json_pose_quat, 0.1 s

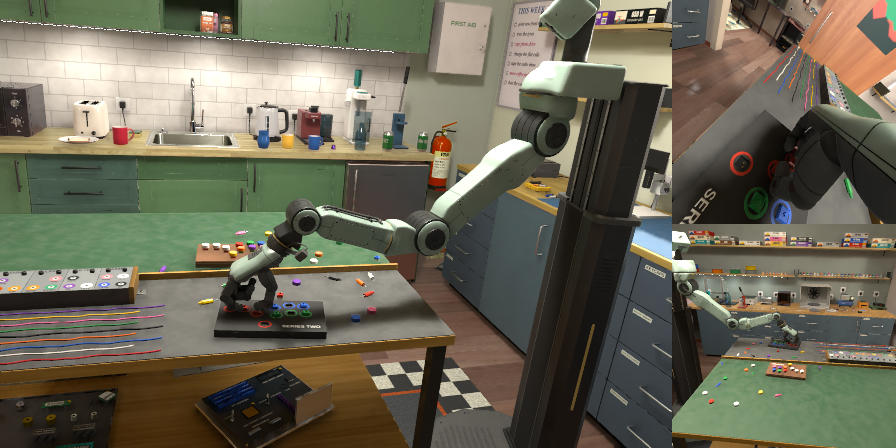R 791 278 28, -2 0 -100, 98 18 -2, 10, tips 23 36 127, 24 78 130, 8 53 89, -13 48 80. Base. Camera 613 1391 630, -1 -95 -31, -100 -1 7
{"arm": {"position": [0.791, 0.278, 0.028], "rotation": [0.008, -0.639, -0.769, 0.004], "gripper": 0.010, "thumb": [0.023, 0.036, 0.127], "index": [0.024, 0.078, 0.130], "middle": [0.008, 0.053, 0.089], "ring": [-0.013, 0.048, 0.080]}, "base": [0.000, 0.000, 0.000]}

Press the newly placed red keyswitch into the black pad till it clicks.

{"arm": {"position": [0.786, 0.265, 0.041], "rotation": [0.003, -0.649, -0.760, 0.005], "gripper": 0.017, "thumb": [0.023, 0.030, 0.134], "ring": [-0.013, 0.049, 0.079]}}
